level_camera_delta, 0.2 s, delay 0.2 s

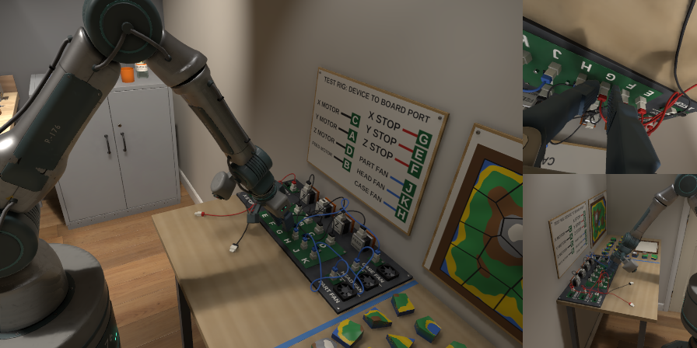R 82 581 774, 36 86 35, -64 -4 76, 18. Base. Camera 628, 2 49 87, 100 -5 0

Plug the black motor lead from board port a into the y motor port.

R491468494492496505500 B500500500
